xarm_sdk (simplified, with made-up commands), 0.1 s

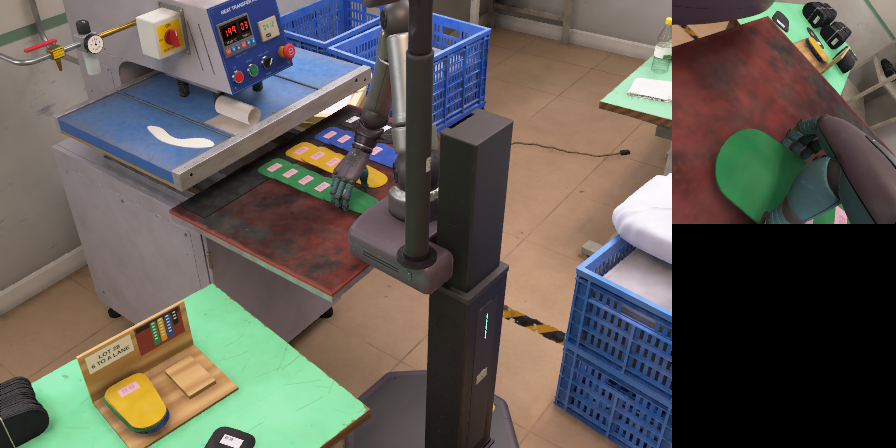R 325 -53 157, 7 2 -100, -14 99 1, 89, tips 15 -13 123, 21 91 125, 4 92 125, -12 90 121, -27 85 111. Base. Camera -865 1188 1296, 58 -57 -58, -72 -69 -5
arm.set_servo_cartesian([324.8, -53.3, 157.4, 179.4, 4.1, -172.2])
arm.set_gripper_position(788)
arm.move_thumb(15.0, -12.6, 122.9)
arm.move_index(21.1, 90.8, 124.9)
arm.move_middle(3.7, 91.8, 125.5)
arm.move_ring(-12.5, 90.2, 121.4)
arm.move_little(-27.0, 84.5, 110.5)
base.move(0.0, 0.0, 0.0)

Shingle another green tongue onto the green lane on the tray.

arm.set_servo_cartesian([324.4, -53.0, 158.0, 179.4, 4.1, -172.2])
arm.set_gripper_position(823)
arm.move_thumb(15.1, -15.7, 121.3)
arm.move_index(21.1, 93.8, 125.0)
arm.move_middle(3.7, 95.3, 125.5)
arm.move_ring(-12.5, 93.7, 121.3)
arm.move_little(-27.0, 87.4, 109.6)
base.move(0.0, -0.1, 0.0)
